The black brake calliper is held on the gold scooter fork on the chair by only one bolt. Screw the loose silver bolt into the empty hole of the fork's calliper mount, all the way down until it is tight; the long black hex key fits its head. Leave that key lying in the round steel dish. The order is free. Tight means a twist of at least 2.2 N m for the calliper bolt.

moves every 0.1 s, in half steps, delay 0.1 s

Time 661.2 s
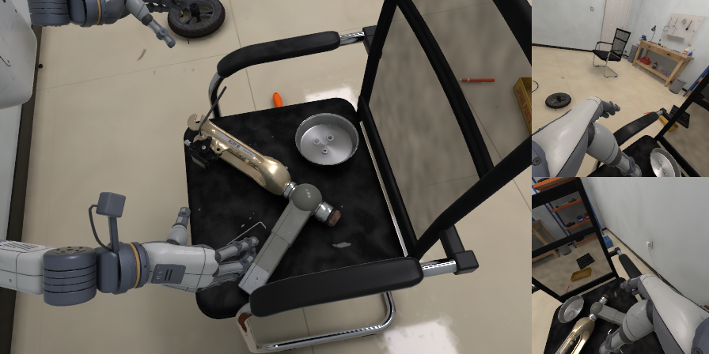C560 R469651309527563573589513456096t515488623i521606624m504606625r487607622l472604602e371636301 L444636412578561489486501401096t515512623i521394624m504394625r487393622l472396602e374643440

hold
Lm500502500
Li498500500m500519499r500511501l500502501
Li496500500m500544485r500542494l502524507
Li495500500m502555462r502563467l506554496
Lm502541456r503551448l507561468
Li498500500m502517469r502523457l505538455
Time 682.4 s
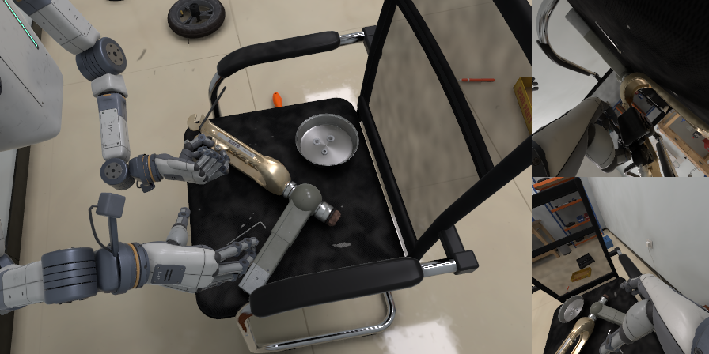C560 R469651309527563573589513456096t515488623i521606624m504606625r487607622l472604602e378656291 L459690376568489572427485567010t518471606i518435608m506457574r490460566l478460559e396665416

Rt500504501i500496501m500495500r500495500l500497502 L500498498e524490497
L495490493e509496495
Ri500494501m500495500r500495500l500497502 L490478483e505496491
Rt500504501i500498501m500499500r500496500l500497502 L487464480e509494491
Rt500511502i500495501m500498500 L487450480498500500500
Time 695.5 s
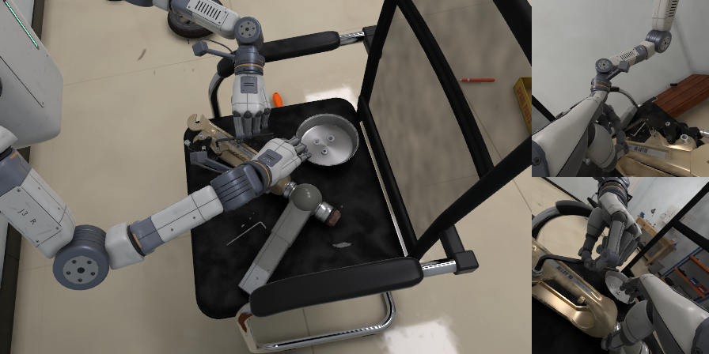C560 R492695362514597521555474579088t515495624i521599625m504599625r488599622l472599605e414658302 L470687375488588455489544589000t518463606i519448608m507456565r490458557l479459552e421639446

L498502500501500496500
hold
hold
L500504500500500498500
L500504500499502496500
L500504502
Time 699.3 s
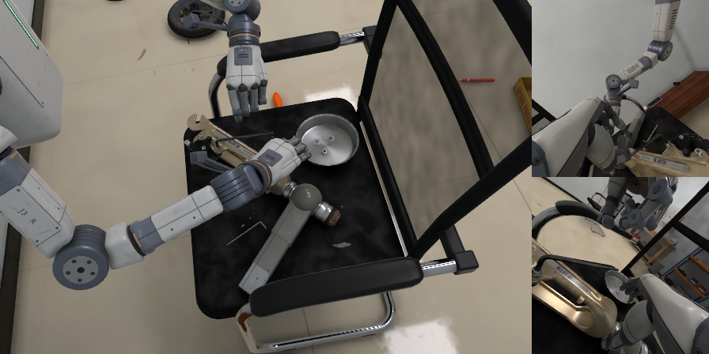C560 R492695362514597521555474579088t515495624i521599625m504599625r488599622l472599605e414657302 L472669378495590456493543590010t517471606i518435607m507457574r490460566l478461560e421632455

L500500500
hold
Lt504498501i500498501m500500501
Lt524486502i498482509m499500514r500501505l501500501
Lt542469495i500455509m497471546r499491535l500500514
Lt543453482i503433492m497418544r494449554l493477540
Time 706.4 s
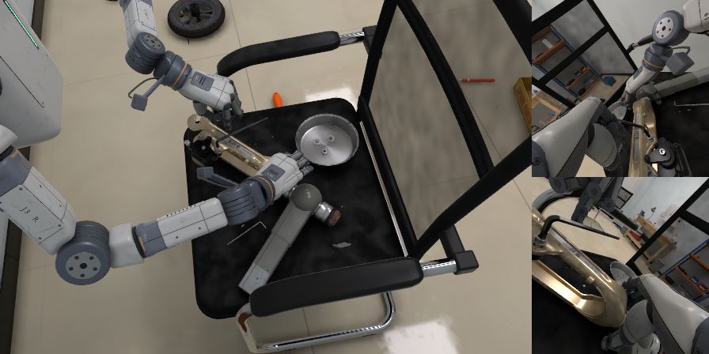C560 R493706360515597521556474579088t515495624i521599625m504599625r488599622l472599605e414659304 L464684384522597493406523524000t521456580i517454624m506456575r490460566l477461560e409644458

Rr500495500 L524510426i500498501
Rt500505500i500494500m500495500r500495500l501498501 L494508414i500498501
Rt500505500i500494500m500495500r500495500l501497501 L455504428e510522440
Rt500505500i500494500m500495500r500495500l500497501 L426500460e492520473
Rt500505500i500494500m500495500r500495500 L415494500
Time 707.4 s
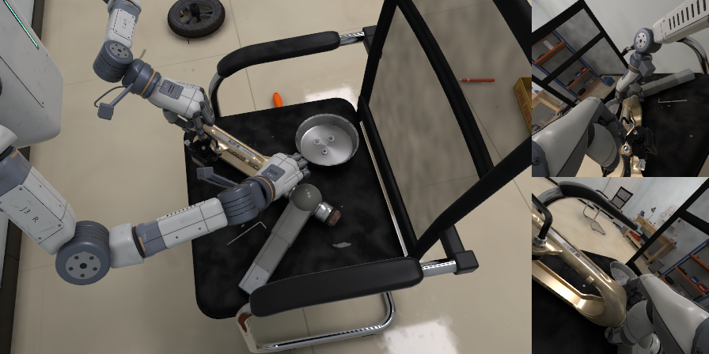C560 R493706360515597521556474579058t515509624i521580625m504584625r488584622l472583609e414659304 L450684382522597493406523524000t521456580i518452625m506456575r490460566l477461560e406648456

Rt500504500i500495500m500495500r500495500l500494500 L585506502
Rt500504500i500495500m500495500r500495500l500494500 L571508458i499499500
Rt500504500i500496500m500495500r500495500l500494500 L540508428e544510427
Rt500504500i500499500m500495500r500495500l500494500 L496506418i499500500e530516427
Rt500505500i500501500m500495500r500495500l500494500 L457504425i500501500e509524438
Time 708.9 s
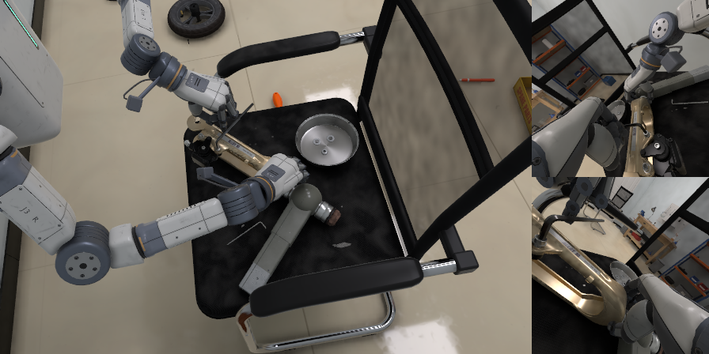C560 R493706360515597521556474579037t515519624i521574625m504570625r488568622l473569609e414659304 L463685383522597493406523524000t521456580i518453624m506456575r490460566l477461560e409643459

Rt502525493i500487497m500492497 L498508417i499499500
Rt502526493i499486497 L459504425
Rt502529492i499484497m500489497r500497500l500498500 L427500458
L415494496e478520503
Rt503529492 L429492540e472504544
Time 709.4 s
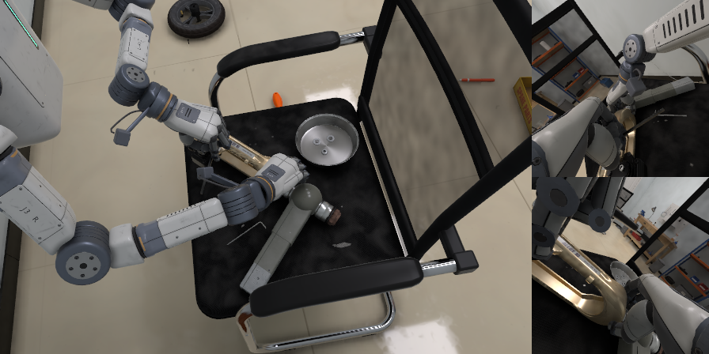C560 R493706360515597521556475579036t515520624i521574625m504569626r488566622l473568609e414659304 L455686367522597493406523524000t521456580i517454624m506456575r490460566l477461560e413649443

L459492570e468488571
L500494583e473472579
L539496577e483460569
L571500545
L586504506
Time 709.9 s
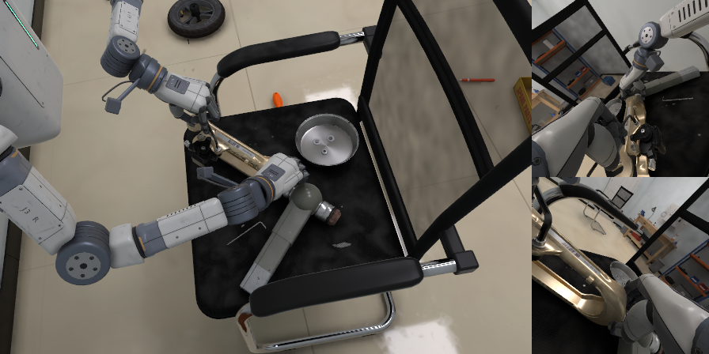C560 R493706360515597521556475579036t515520624i520574626m503569626r488565622l473568609e414659304 L454685385522597493406523524000t521456580i518454624m506456575r490460566l477461560e406645460

L569508460
L545510429e545510429
L500508417
L461504423i500498501
L429500455
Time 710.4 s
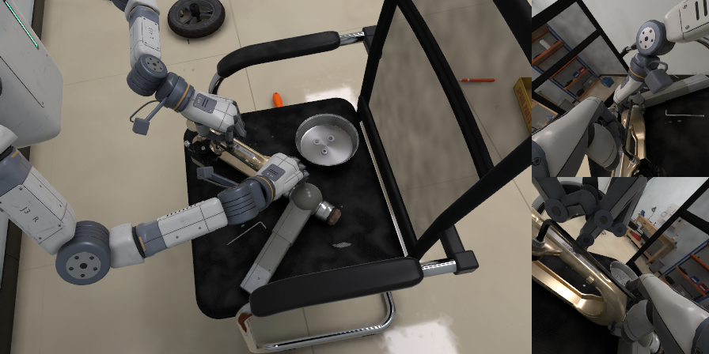C560 R493706360515597521555475579036t514520624i521573625m503569626r488565622l473568609e414659304 L464687371522597493406523524000t521456580i518454624m506456575r490460566l477461560e415645448

L416496494i500498501e478520501
L429492538e472504542
L455492571e468490571
L498494583e471474579
L537496576e483462567
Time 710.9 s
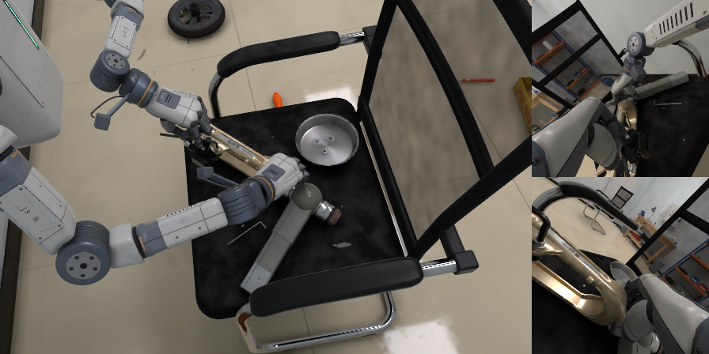C560 R493706360515597521555474579036t514520624i521573626m503569626r488565622l473568609e414659304 L448685377522597493406523524000t521456580i518452624m506456575r490460566l477461560e409648452

L569500545e505464534
L583504513i499499500e524476499
L556502498
L518500499
hold
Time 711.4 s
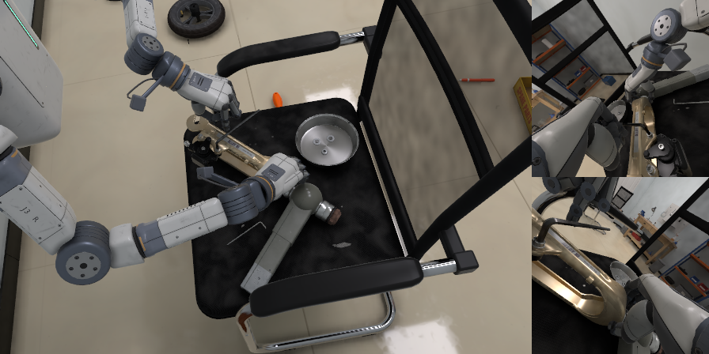C560 R493706360515597521555474579036t514520624i521574626m503569626r488565622l473568609e414659304 L463685385522597493406523524000t521456580i517454624m506456575r490460566l477461560e410641460

Li500498501
L503502494
L517506463
L527510432
L500508417
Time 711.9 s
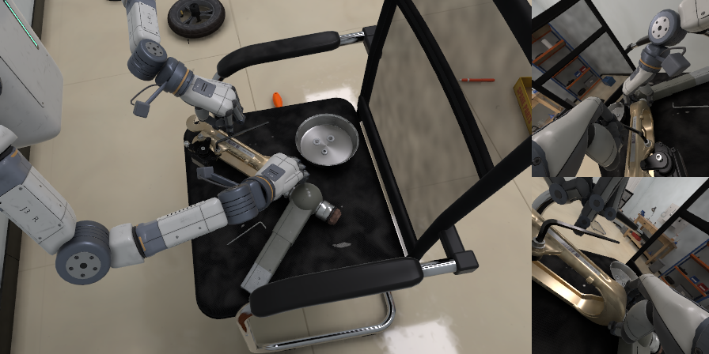C560 R493706360515597521555474579036t515520624i521574626m503569626r488565622l473568609e414659304 L466687377522597493406523524000t521456580i518453624m506456575r490460566l477461560e414643452

L463504422
L431500455e496522468
Ri500483496m501489496 L416496494e484516500
L431492538e473506540
L455492569e467490567
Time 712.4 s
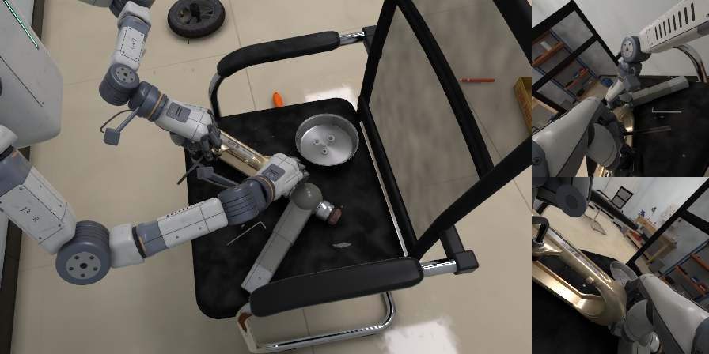C560 R493706360515597521556474579036t515520624i521574626m504569626r488565622l473568609e414659304 L451686368522597493406523524000t521456580i517452625m506456575r490460566l477461560e414648445

L495494581
L535496578
L569500549
L584506508e527478494
L574508463e544494455
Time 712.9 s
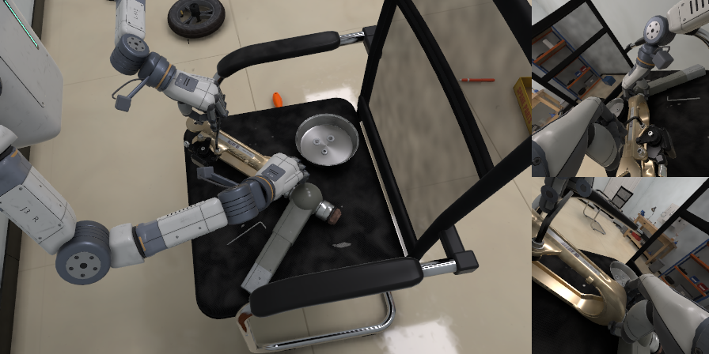C560 R493706360515597521556474579036t515520624i521573626m504569626r488565622l473568609e414659304 L458685385522597493406523524000t521456580i518452625m506456575r490460566l477461560e408642461

L549508431e545510429
L504506417e530522423
L463506422e513526434
L431502451
L416496490
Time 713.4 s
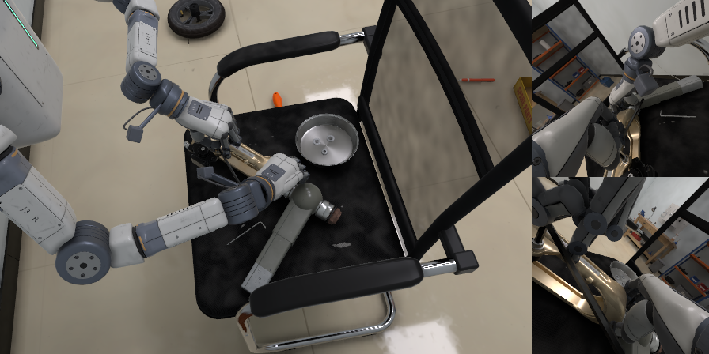C560 R493706360515597521556474579036t515520624i521573626m504569626r488565622l473568609e414659304 L459687367522597493406523524000t521456580i517452625m506456575r490460566l477461560e416646444

L426492535
L451492568e469490567
L493492582e475470580
L530494583e478460576
R500502500 L537496574502500500500e479462564
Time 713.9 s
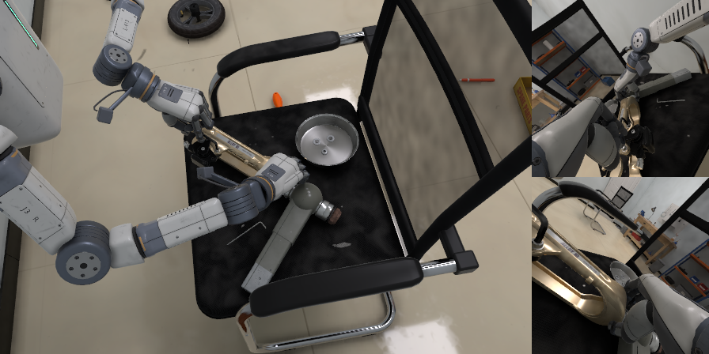C560 R493706360515597521556474579036t515520624i521574626m504569626r488565622l473568609e414659304 L449685381522597493406523524000t521456580i518452625m506456575r490460566l477461560e409645456

R500506500 L527498561e479468549
R500508500 L532500558e480468543
R500510500 L545504558e483468537
R500512500 L554506551e491472525
R500514500 L554506539e500480512
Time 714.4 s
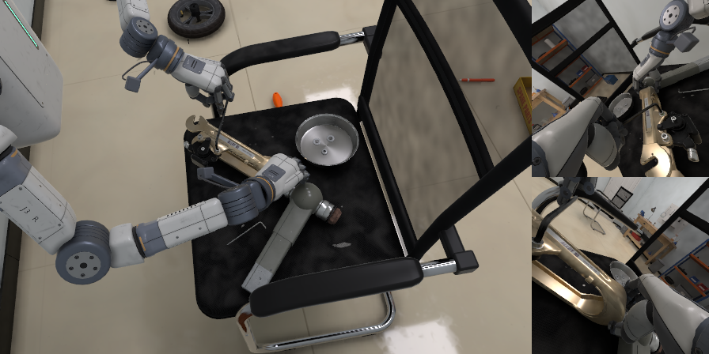C560 R493706360515597521556474579035t515520624i521573626m504569626r488565622l473568609e414659304 L460685398522597493406523524000t521456580i518452625m506456575r490460566l477461560e404636470

R498516502t503528492r500497499 L544506522e506488503
R498516502 L529506506
R498516502 L514504500
L504502499
Rt501528492i498483495m501492497r500497499
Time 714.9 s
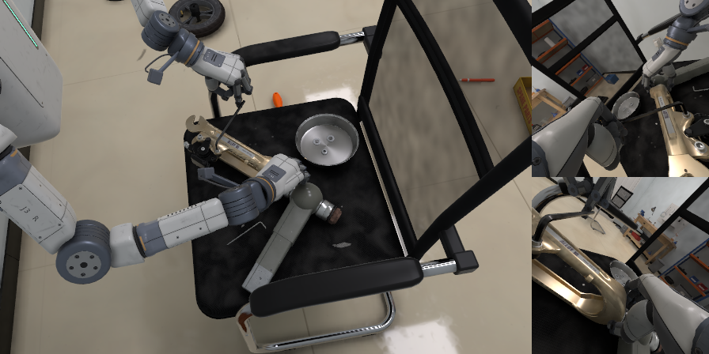C560 R493706360515597521556474579034t516521624i521573625m504568625r488565621l473568609e414659305 L468687402522597493406523524000t521456580i518452625m506456575r490460566l477461560e405633471

hold
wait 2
L503502495500500502500
L507502491503500504500
L513502490503500504500
L517504490
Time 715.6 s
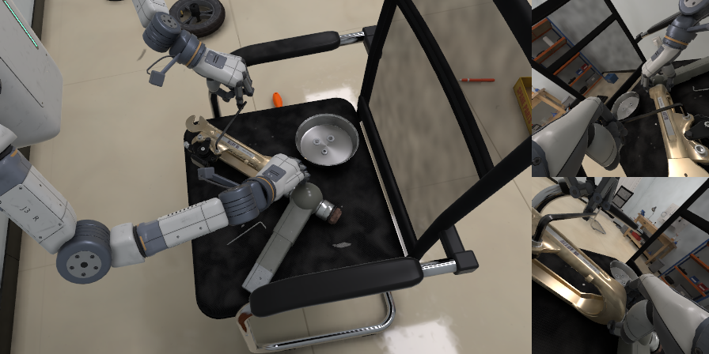C560 R493706360515597520556475579034t516521624i520573625m504568625r488565621l473568609e414659305 L469687401521598495405521524000t521456580i518452625m506456575r490460566l477461560e406633470

L519504491
Rt500528492m501492498 L519502489
L517502490
L517504490
L517504490
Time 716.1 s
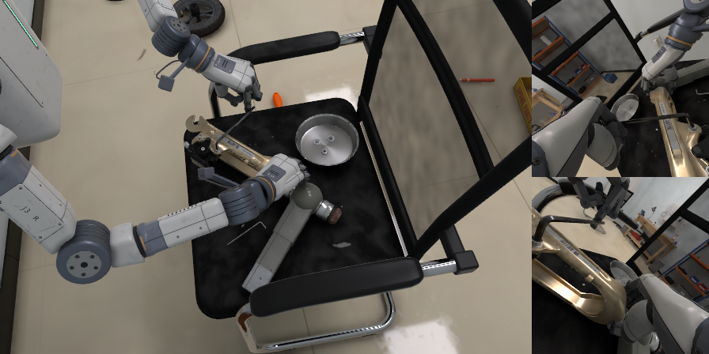C560 R493706360515597520556475579034t516521624i520573625m504568625r488565621l473568609e414659305 L473688398520598495405521524000t521456580i518452625m506456575r490460566l477461560e410634467

L514502488
L514502486
Rt499528492 L516504488
L516504486
L514504484i499497501
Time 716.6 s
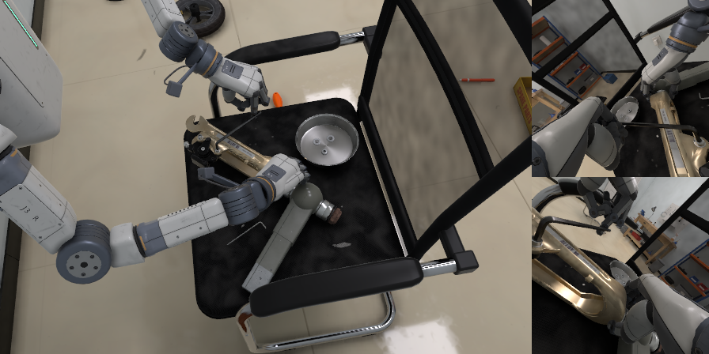C560 R493706360515597520556475579034t516521624i520573625m504568626r488565621l473568609e414659305 L477688395520598495405521524000t521456580i518455623m506456575r490460566l477461560e413634463

L514504482
L514504482
L513504480
L513506478i498493502
Rt498528492i500483496 L512506474i498492503
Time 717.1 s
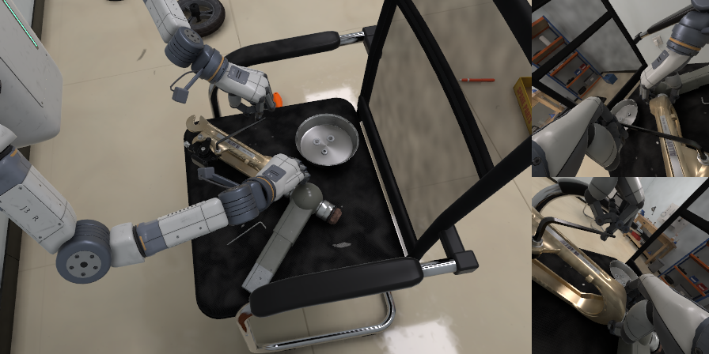C560 R494706360515597520556475579034t516521624i520573625m504568626r488565621l473568609e414659305 L481689392520598495405521524000t521456580i518459622m506456575r490460566l477461560e415635459

R496516503 L512506472i498489504
L510506472i498489504e517500477
L510506470i497487504
L509508466i497486505
L507508465i497487505
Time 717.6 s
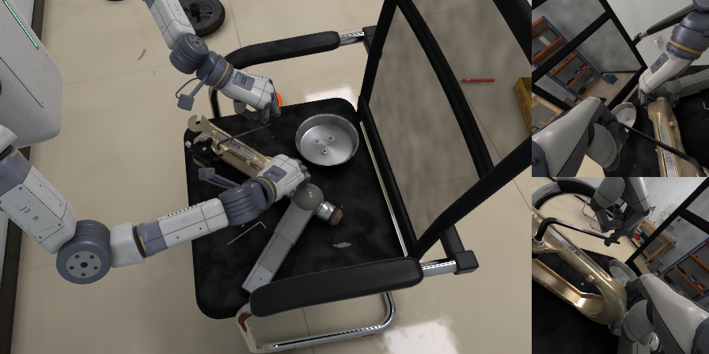C560 R494706359516597520556474579034t515521624i520573625m504568626r488565621l473568609e414659305 L483690388521598495405521524000t521456580i519460621m506456575r490460566l477461560e418636455

L504506471i497486505
Li497485505
hold
Li497483505
L501506478i496482505
L504506471i496482505
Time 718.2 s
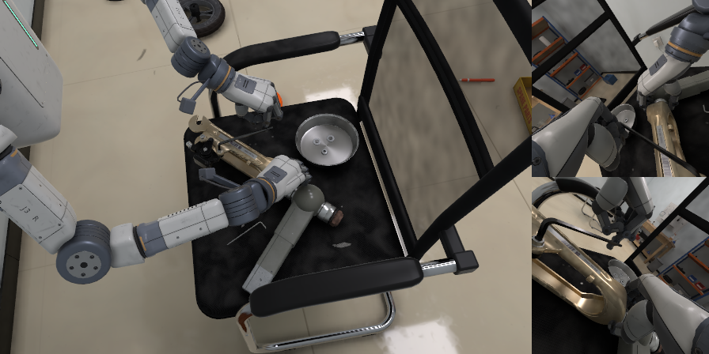C560 R494706359516597520557474578035t515521624i520573625m503568626r487564621l473568609e414659305 L484690387521598495405522524000t521457580i518456623m506456575r490460566l477461560e419636453

Rt498527493m501491497 L507508465i496480505
L509508460
L507508461
L503506465
Rt504530492i501485497
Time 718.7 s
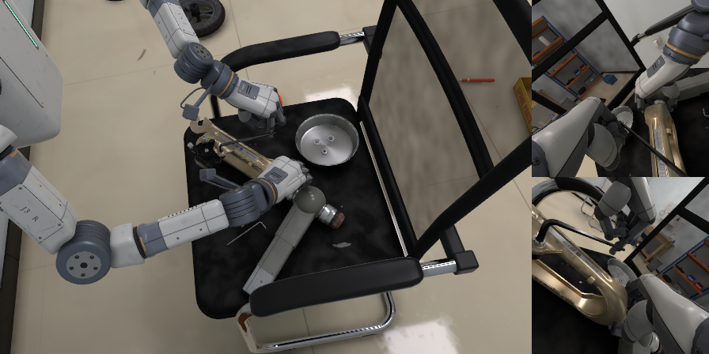C560 R495706358516597520557475578035t514520624i519573625m503568626r488564621l473568609e414659304 L486691384521598496405522523000t521456580i518455624m506456575r490460566l477461560e420637450

Li496481504
Li496480504
L499502476i496480504
L496500486
L494500499
L493498509i497484503
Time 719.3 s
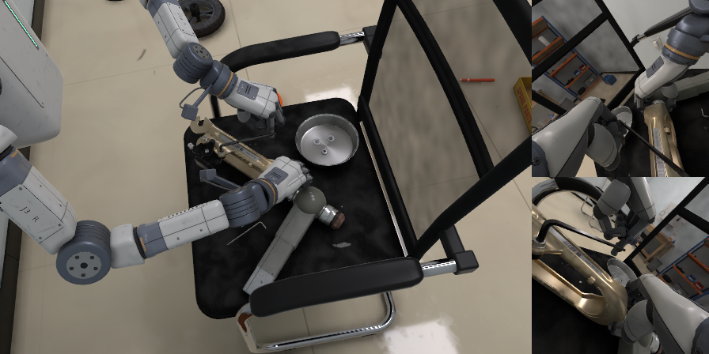C560 R495706358516597520557474578035t514520624i519573625m503569626r488563621l473568609e414659304 L485691384521598495405522524000t521456580i516447626m506456575r490460566l477461560e420637450

L493494519i498487502
L489490526i499496500e493484525
L488486528i501509499
L489470522i502515497
L494450513i502512497
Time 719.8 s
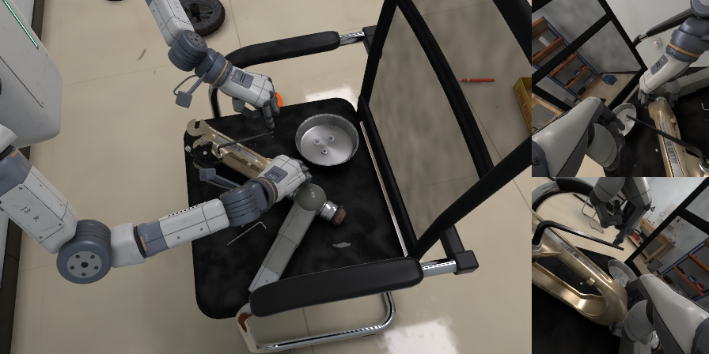C560 R495706359516597520556474579035t513520624i520573625m504569626r488565621l473568609e414659305 L482688389521598495405521524000t521456580i515441627m506456575r490460566l477461560e418635456

L500430502i501507498
L505424495i501504499
L505450493
hold
L500500500
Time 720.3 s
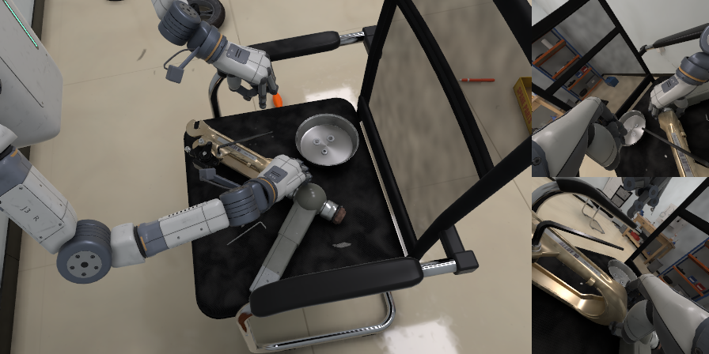C560 R495706359516597520556474579035t513521624i520573625m504569626r488565621l473568609e414659305 L483672389520598495405521524000t521456580i517452625m506456575r490460566l477461560e420627459

Rt506529491m501490496
Li500499500
Lt499500508i498491502
Rt507528492r500496499 Lt498508529i497472504
Lt495532543i497458504l501500500
Lt495551533i499452498
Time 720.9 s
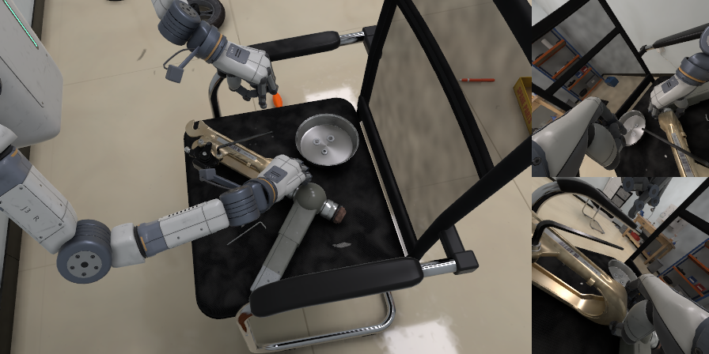C560 R495706359516597520556474579035t513521624i520573625m504570626r488565621l473568609e414659305 L482672389520598495405521524000t520456591i516445626m506456575r490460566l477461560e420627459

Lt496545514i500464495
Lt499528500
hold
Rt508529492 Lt500505499
hold
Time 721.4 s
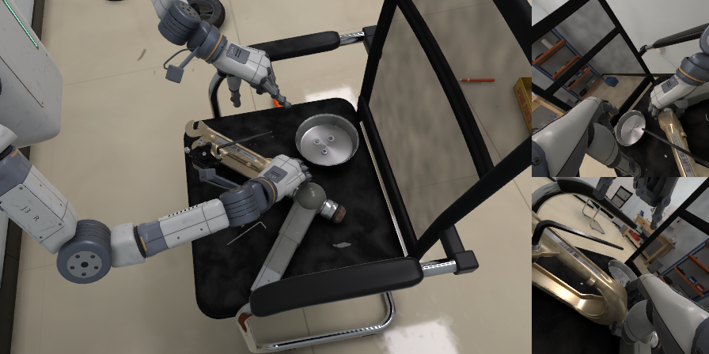C560 R494706359516596521555474579035t513521624i520573625m504570626r488565621l473568609e414659305 L482672390520598495405521524071t515512623i515397625m506456575r490460566l478462560e420627459

L500500500498502500500t500492501i500504501
L495502497496514499500t500488502i500512501e494490515
L491504493492528497500t500487501i500511501
L489506491490534497500t500489497i500507499
L488506490490536497500t500490491i500507490
L488506490490538497500t500488484i500509486
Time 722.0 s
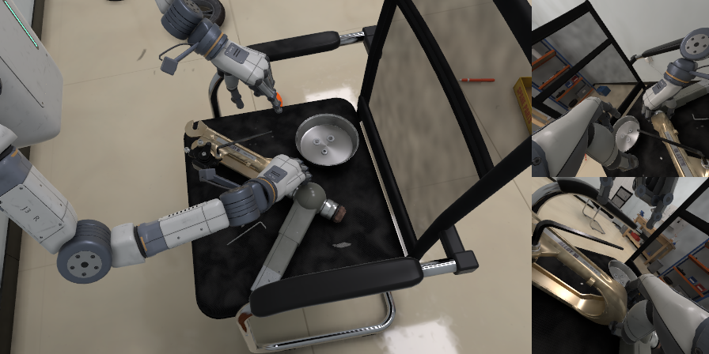C560 R494706359516596521555474579035t513521624i520573625m504570626r488565621l473568609e414659305 L481673388520597486411524539050t515497624i515410626m506456575r490460566l478462560e418626463

Rt509529492 L489506491490536497500t500491485i501510483
L488506490490536497500t501489490i501510490
L488506490492536497500t501489496i501510496
L493504493494526499500t501489499i501511500
L495502495494516499500t500499499i500502499m500500499l501499499
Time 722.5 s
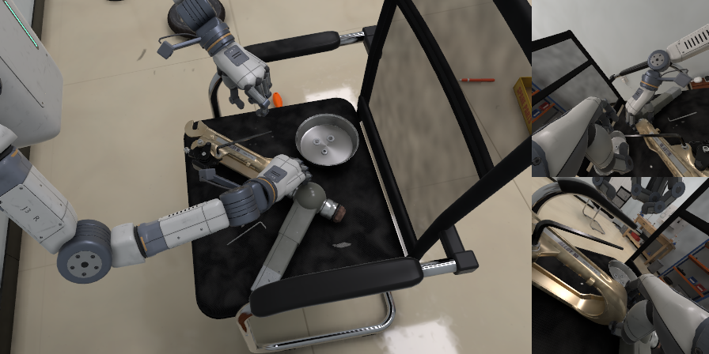C560 R494706359516596521555474579035t513521624i520573625m504569626r488565621l473568609e414659305 L477675384514595471430530565024t516480607i516426608m506456575r490460566l478462560e418618467

L495502495496514501500t500494498i501507497m500500497r500500498l501499498e517460490
L497502496498512500500t501498500i501504500m500500499r499500500l501500500
L502502498498510498500t500499500i501506499l500500499e498508500
L498506498496512499500t501491497i502513495m500500498r500500498l500500498
L493506495494522499500t500499500i500502500m500500501r500500501l500500501
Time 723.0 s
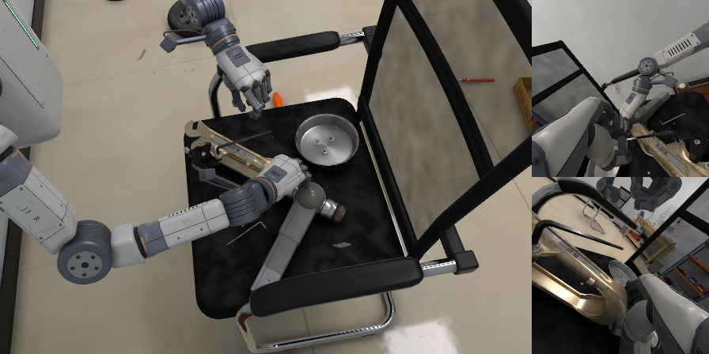C560 R494706359516596521555474579035t514521624i520573625m504569626r488565621l473568609e414659305 L476675383510593465439533572012t517473606i518435607m506457573r490460566l479461559e420611465

Rt510529492 L489508493492532499500t501492498i501505499m500500499r500500499l500500499
L489508493490536497500t500503502i499493503m500500502r500500502l500500502
L491508493490534497500i499495502r500500501
L493508493492528497500m500500502
L493508493494522497500
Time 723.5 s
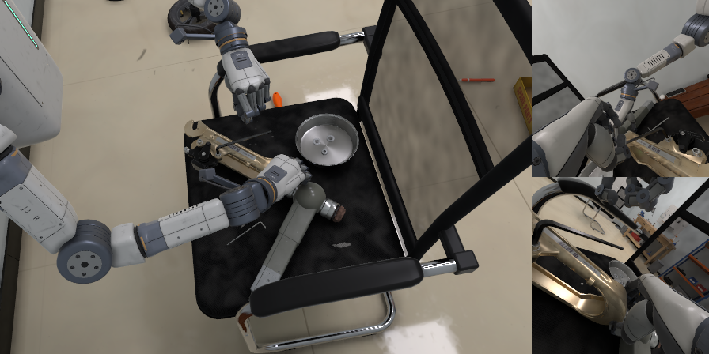C560 R494706359516596521555474579035t514521624i520573625m504569626r488565621l473568609e414659305 L473676381500590456461540583008t517469606i518437607m506457573r490460566l479461559e416631462

L495510497496512499500
L498512498
L498512498
L498512500
L500512502
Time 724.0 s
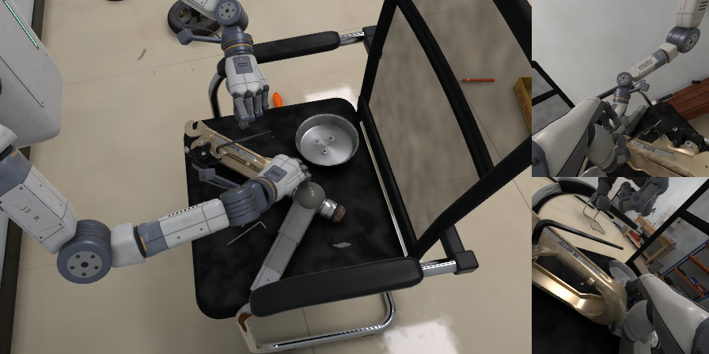C560 R494706359516596521555474579035t514521624i520573625m504569626r488565621l473568609e414659305 L471679380497588453470544585010t517471606i518436608m506457574r490460566l479461560e416635459

L500512502e502498500
L498512500
L500512502
hold
hold
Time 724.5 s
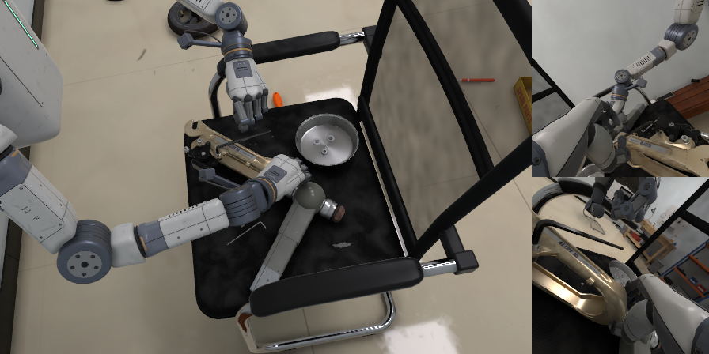C560 R494706359516597521555474579035t514521624i520573625m504569626r488565621l473568609e414659305 L471682380497588453470544585010t517471606i518436608m506457574r490460566l479461560e416635459

hold
L497512490502498500500
L494522483504496497500
L493524481504496497500
L496522484502498498500
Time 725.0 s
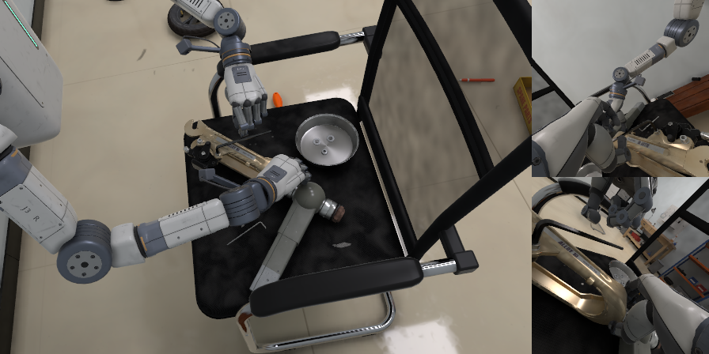C560 R494706359516597521555474579035t514521624i520573625m504569626r488565621l473568609e414659305 L470684378498589454470543585010t517471606i518436608m506457574r490460566l479461560e416636458

L498520488502498498500
L499518492
L499510494500500500500
hold
hold
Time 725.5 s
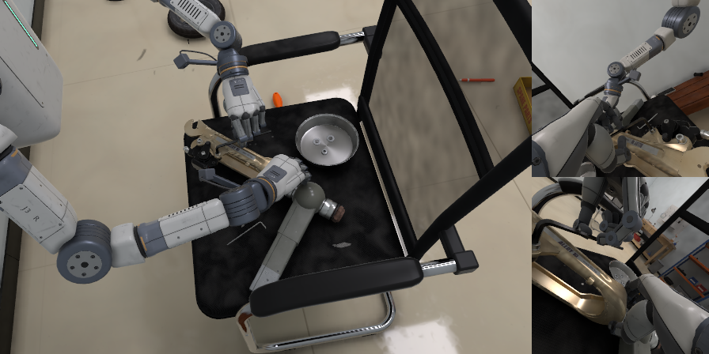C560 R494706359516597521555474579035t514521624i520573625m504569626r488565621l473568609e414659305 L470689375500589455469542585010t517471606i518436608m506457574r490460566l479461560e415639456

hold
Lt500495500i500505500
hold
Rt510529492i499484496m500491497r500495499 Li500505500
Lt500498500i501505500
Li501505500
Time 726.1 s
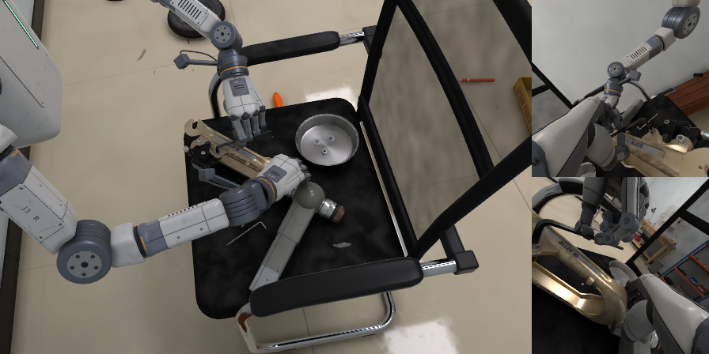C560 R494706360516597521555474579035t515521624i520573625m504569626r488565621l473568609e414659305 L470689375500589455469543585003t517466606i518441608m506457574r490460566l479461560e415639456

Lt500503500i501505500
Li500505500
Lt500500499i500501499
Lt500496499i500502498m500500498r500500498l500500498
Lt501495498i501502497m500500497r500500497l501500497
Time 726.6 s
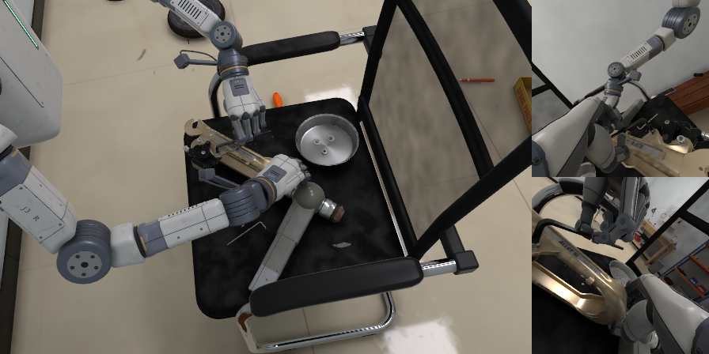C560 R494706360516597521555474580035t515521624i520573625m503569626r488565621l473568609e414659305 L470689375500589455469543585001t517467606i519446608m506457574r490460566l478461560e415639456

Li501503499m500500497r500500497
Lt500497499m500500497r500500497l501499497
Lt500498500m500500497r500500497
Li500503499m500500497r500500497l500500498
Lt500498500m500500497r500500497l500500498
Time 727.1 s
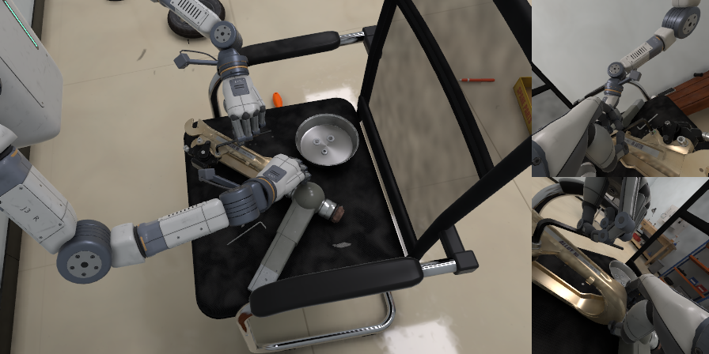C560 R494706360516597521555474580035t515521624i520573625m503569626r488565621l473568609e414659305 L470689375500589455469543585000t518463605i520447607m506457569r490460561l479460555e415639456

Lm500500497l500500498
Li500503499m500500497r500499498l500499498
Lm500499498
Lm500499498r500499499l500499499
Lt500497499r500499499
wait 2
L502498500
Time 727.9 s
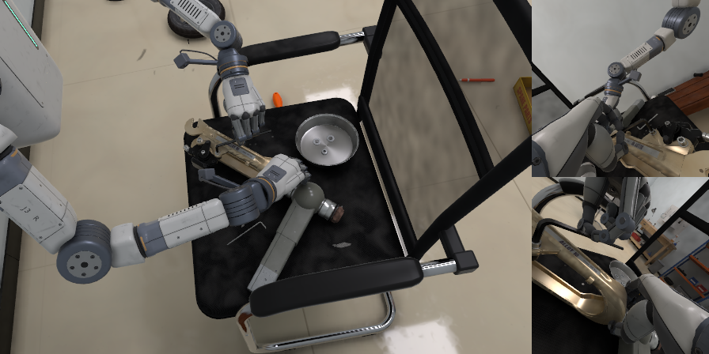C560 R494706360516597521555474580035t515521624i520573625m503569626r488564621l473568609e414659305 L470689375500589455469543585000t518463605i519448607m506455564r490459558l478459552e415639456

Rt508529492 L502494500
L502490498
L504484497i501504498r499499500
L504476497
L503474495
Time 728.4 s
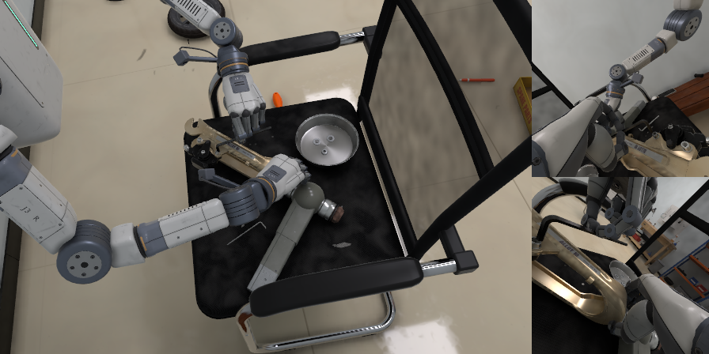C560 R494706360516597521555474580035t515521624i520573625m503568626r488564621l473568609e414659305 L470686375500589455469542585000t518463606i519448608m506455564r490458558l478459552e416638457

L502482498
hold
hold
hold
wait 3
Le495512495
